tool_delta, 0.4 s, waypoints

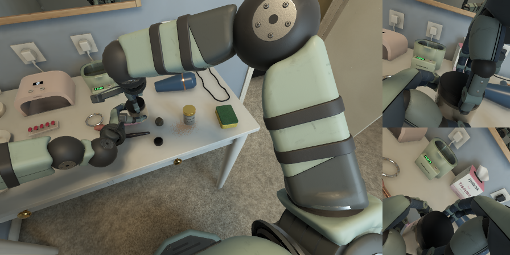R -174 394 399, 0 100 0, -35 0 94, 51, tips 13 6 105, 20 71 105, 5 68 105, -8 34 51. L -180 432 395, 59 42 69, 76 0 -65, 54, tips 12 -5 104, 20 -71 105, 6 -71 106, -9 -36 47. Camera 541, 0 79 61, 100 0 0

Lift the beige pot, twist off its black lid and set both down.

R499500499501500418485t500521498i499489499m500489498r500501497 L501499501464500517485t501477497i498512499m500510499r500500500
